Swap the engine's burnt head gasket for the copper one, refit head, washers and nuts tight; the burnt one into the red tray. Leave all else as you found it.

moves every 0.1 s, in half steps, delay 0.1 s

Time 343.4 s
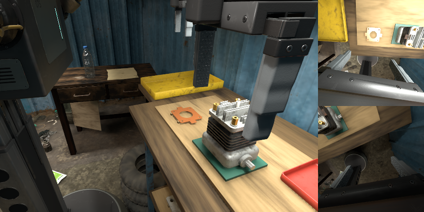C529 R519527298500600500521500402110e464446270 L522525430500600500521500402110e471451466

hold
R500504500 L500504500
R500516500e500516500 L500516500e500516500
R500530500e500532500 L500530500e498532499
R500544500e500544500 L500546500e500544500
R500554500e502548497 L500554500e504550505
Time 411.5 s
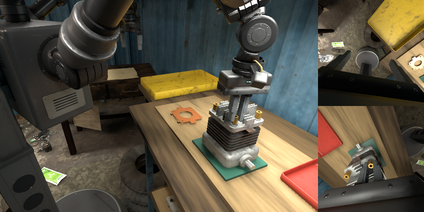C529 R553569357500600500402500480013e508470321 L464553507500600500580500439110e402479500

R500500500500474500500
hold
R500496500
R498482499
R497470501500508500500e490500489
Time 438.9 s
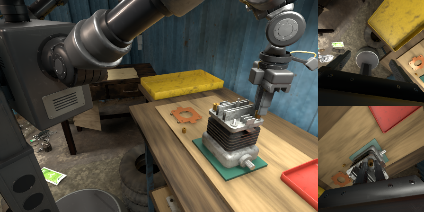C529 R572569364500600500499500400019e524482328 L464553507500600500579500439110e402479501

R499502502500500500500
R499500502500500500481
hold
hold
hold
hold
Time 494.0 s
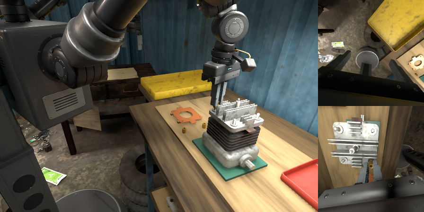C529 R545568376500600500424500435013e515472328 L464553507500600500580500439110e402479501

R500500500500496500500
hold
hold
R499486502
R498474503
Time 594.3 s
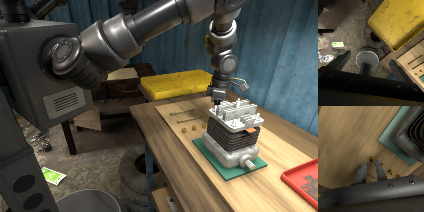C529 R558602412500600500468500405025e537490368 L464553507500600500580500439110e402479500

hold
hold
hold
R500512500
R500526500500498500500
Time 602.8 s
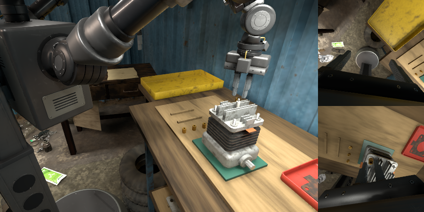C529 R564565384500600500586500449019e525478338 L464553507500600500580500439110e402479501

R500500500500386500500
R499500502500386500500
R497500501500388500500
R498500499500388500500
R500498500501388498500
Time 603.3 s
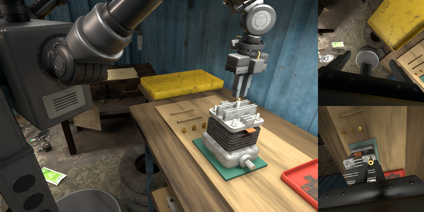C529 R564565384500600500589501546019e523473341 L464553507500600500580500439110e402479501

R500500500501388498500
R500500500500388500500e495494504
R500500500500388500500e501504498
R500500500500386500500
R500500500500386500500e501502498
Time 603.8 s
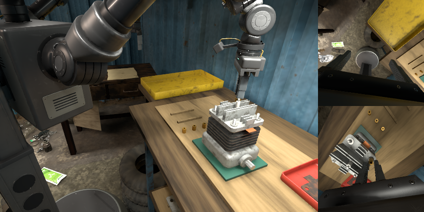C529 R564565384500600500510500600019e521471343 L464553507500600500580500439110e402479501

R498498499500386500500
R500498500500388500500e502504497
R500498500500386500500
R500500500500386500500e503502499
R500500500500388500500e504502498
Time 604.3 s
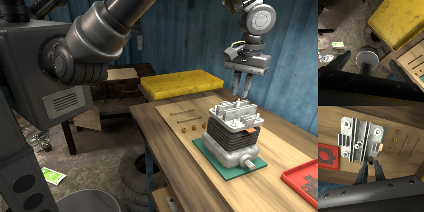C529 R565565384500600500420500560019e520471343 L464553507500600500580500439110e402479500

R500500500500388500500
R500500500500388500500e501502498
R498500499500386500500
R500500500500386500500e499500502
R500498500500386500500e499500502
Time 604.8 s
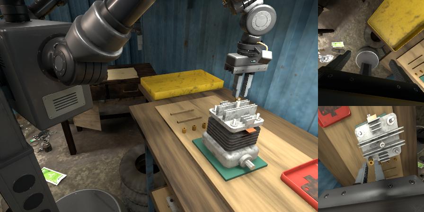C529 R565565384500600500406500466019e521471343 L464553507500600500580500439110e402479501

R499500502500388500500
R498508499500414500500
R498524499500454500500
R499528502
R500518500
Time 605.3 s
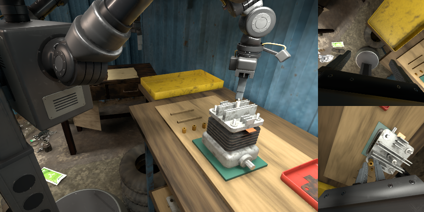C529 R564567384500600500460500408019e520470344 L464553507500600500580500439110e402479500

hold
hold
R497498501500500500481
hold
hold
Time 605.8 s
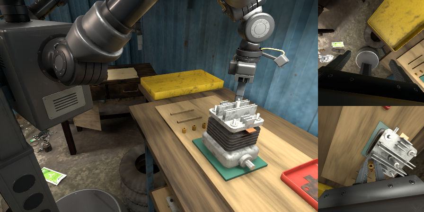C529 R564569384500600500460500408019e521471344 L464553507500600500580500439110e402479500

R501500498
hold
hold
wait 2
R501500498500546500500
R501500498500590500500
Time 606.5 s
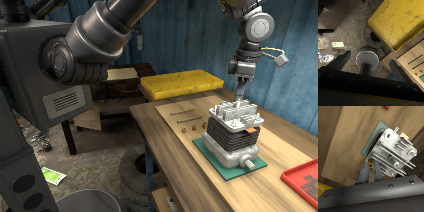C529 R564569384500600500458500409013e521471344 L464553507500600500580500439110e402479500

R501500498500610500500
R501500498500612500500
R501500498500614500500
R501500498500614500500
R501500498500614500500e514524485
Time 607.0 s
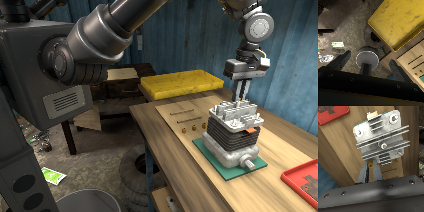C529 R564569384500600500401500484013e524475341 L464553507500600500580500439110e402479500

R501500498500614500500
R501500498500614500500
R501500498500612500500
R501500498500612500500
R501500498500612500500
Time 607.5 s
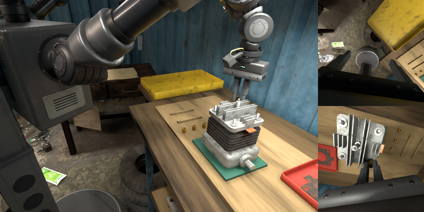C529 R565569384500600500434500575013e526480337 L464553507500600500580500439110e402479500

R499500497500612500500
R500500500500614500500e506508499
R500500500500612500500e502500501
R500500500500612500500
R500500500500614500500e500500500
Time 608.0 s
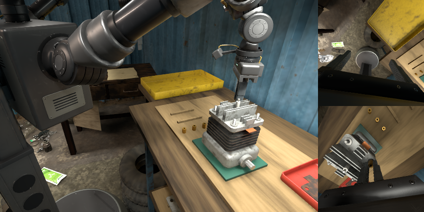C529 R565569384500600500528500596013e528483336 L464553507500600500579500439110e402479501

R500500500500614500500e497498501
R500500500500614500500
R499500502500612500500e500500500 L499500502
R499500502502612501500e499496502
R499500502500612500500
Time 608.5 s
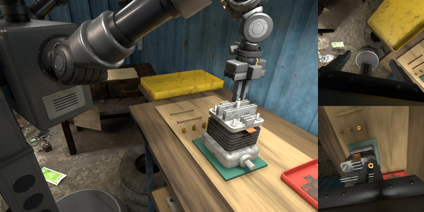C529 R564569384500600500596500527013e528483336 L464553507500600500579500439110e402479501

R499500502500612500500e500500500
R500500500500612500500e498498499
R500500500500612500500
R502500501500606500510e497496501
R500500500500568500506 L501500498
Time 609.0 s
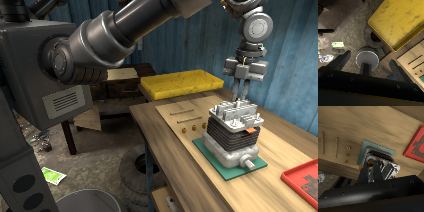C529 R564570384500600499575500434013e528483336 L464553507500600500580500439110e401479501

hold
hold
R503496499
R500482500501500498500
R498468499501492498500
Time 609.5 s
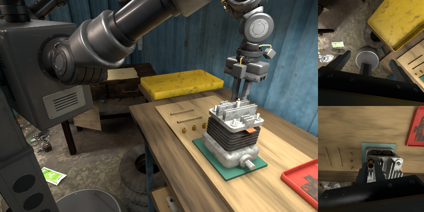C529 R565569384500600500560500420019e528483337 L464553507500600500580500439110e402479501

R497472501500456500500e484474506
R498488499499414502500e485474512
R500498500500392500500
R500502500500388500500
R500500500500388500500
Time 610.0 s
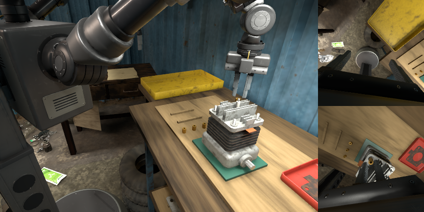C529 R565565384500600500595500468019e525477338 L464553507500600500580500439110e402479501

R498500499500388500500
R500498500500388500500
R499498502500388500500
R500500500500386500500
R500500500500386500500
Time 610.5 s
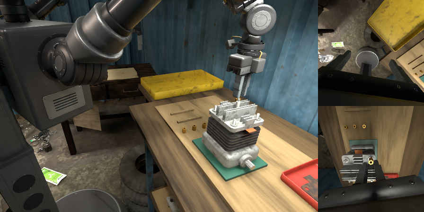C529 R565565384500600500578500562019e522473341 L464553507500600500580500439110e402479501

R500500500500388500500e494492506
R500500500501388498500
R500500500501386498500e499500497 L500498500
R500498500500386500500e501500498
R498500499500388500500
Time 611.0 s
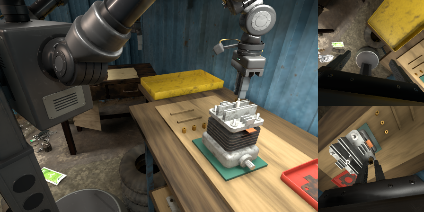C529 R565565384500600500488500599019e521471343 L464553507500600500580500439110e402479500

R500500500500388500500e501502498
R500498500500388500500
R500498500500388500500e501504498
R498500499500386500500
R498500499500388500500e503506495
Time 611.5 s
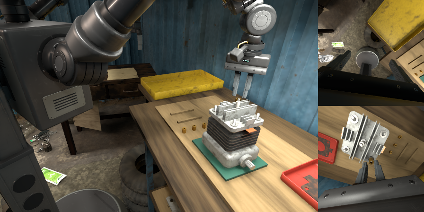C529 R565565384500600500410500544019e520471343 L464553507500600500580500439110e402479500

R500500500500388500500
R500500500500388500500e504502498
R500500500500388500500e503500499
R499500502500386500500
R499500502500386500500
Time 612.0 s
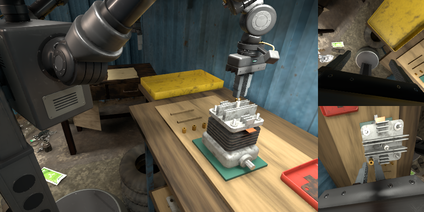C529 R565565384500600500415500448019e521471343 L464553507500600500580500439110e402479501

R498502499500394500500
R498516499500432500500
R500530500
R500524500
R500510500
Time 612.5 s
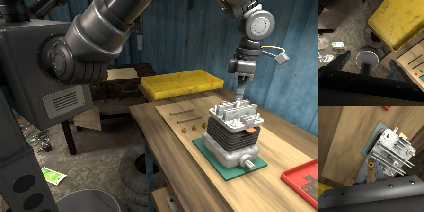C529 R564569384500600500460500408019e520469346 L464553507500600500580500439110e402479501

hold
R498498499500500500481
hold
R500500500
hold
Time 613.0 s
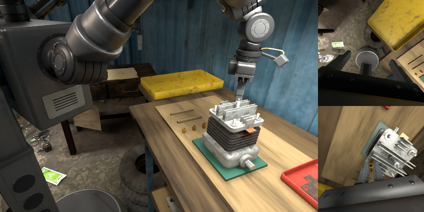C529 R564569384500600500460500408014e521470345 L464553507500600500580500439110e402479501

hold
hold
R500502500500544500500
R500502500500590500500
R500502500500612500500
R500502500500614500500
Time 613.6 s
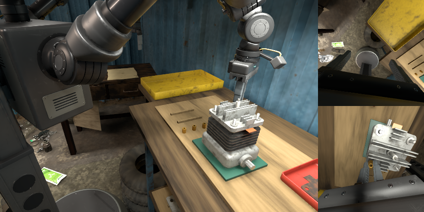C529 R564569384500600500428500431013e522471344 L464553507500600500580500439110e402479501

R500502500500614500500e513526480
R501502498500614500500
R501502498500614500500
R500502500500614500500
R500502500500614500500
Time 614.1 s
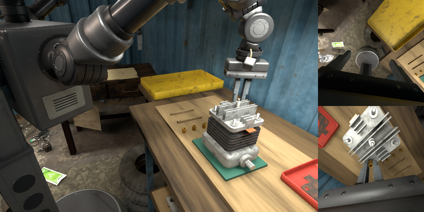C529 R564569384500600500403500524013e524477340 L464553507500600500580500439110e402479500

R500502500500614500500
R500502500500616500500
R500502500500614500500
R500502500500614500500
R501502498500614500500
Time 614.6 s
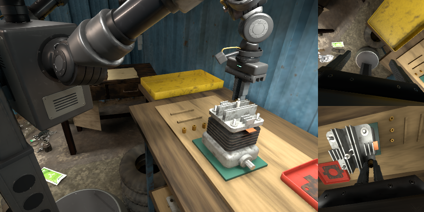C529 R564569384500600500468500595013e527481337 L464553507500600500580500439110e402479500

R500502500500616500500
R501502498500614500500e503502499
R500502500500612500500
R500502500500614500500
R500502500500614500500e499498502
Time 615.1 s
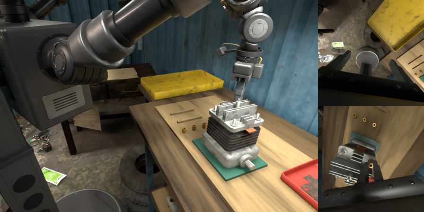C529 R564570384500600500563500577013e528483336 L464553507500600500580500439110e402479500

R501502498500614500500
R500502500500614500500e500502500
R501502498500614500500e499498502
R500502500500614500500
R500502500500614500500e503504499 L500500500
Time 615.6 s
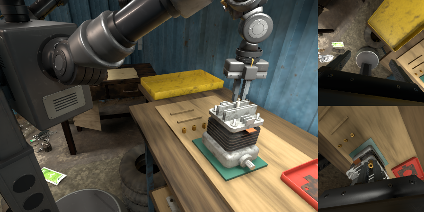C529 R564570384500600500599500488013e528483336 L464553507500600500580500439110e402479500

R500502500500614500500e499496502
R500502500500606500510
R501502498500568500506
R501502498500528500500
R501500498
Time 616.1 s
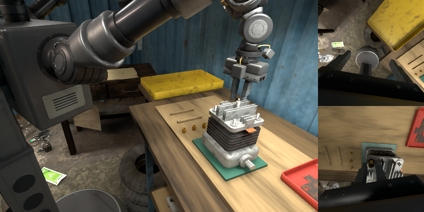C529 R565570384500600500560500420023e528484336 L464553507500600500580500439110e402479501

R498496499
R498480499
R500464500500492500500e481470507
R500470500500454500500e480466513
R498484499500414500500
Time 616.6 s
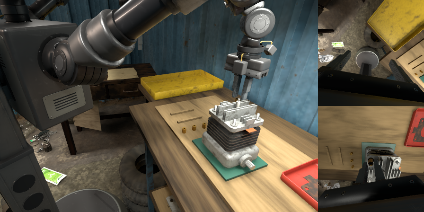C529 R565566384500600500563500423019e527482336 L464553507500600500580500439110e402479501

R500496500500392500500
R500502500500388500500
R500502500500386500500
R500500500500388500500
R499498502501388498500
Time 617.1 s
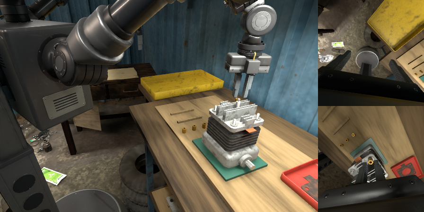C529 R565565384499600500600501507019e524476339 L464553507500600500579500439110e402479500

R497498501501388498500
R498500499500388500500
R501500498498388499500
R500500500500386500500
R500498500500388500500e496496502
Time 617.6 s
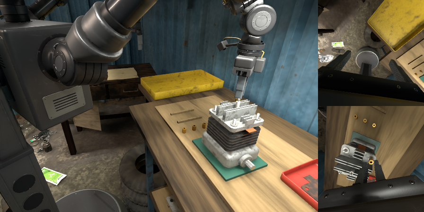C529 R565565384500600500547500588019e521471342 L464553507500600500580500439110e402479500

R500498500500388500500e502502497
R500500500501388498500
R500500500500388500500e501500498
R500500500500388500500
R499500502500388500500e502504497
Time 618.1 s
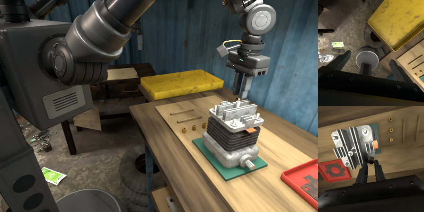C529 R565565384500600500451500587019e521470343 L464553507500600500580500439110e402479501

R498500499500386500500
R498500499500388500500e501502498
R500498500500388500500e500502500
R500500500500388500500e502506497
R500500500500388500500e501502498
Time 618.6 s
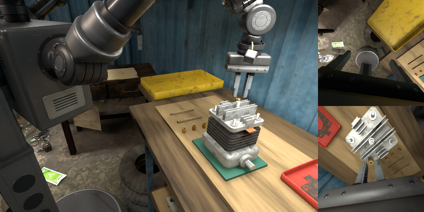C529 R565565384500600500400500506019e521471343 L464553507500600500580500439110e402479501

R500500500500386500500
R500498500500386500500
R498498499500386500500
R497502501500396500500
R499518502500432500500
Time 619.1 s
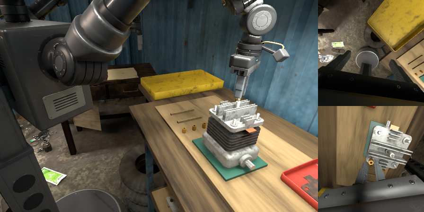C529 R565565384500600500442500418019e519468345 L464553507500600500580500439110e402479500

R500534500
R501528498
hold
R500500500500500500500
R497498501500500500481
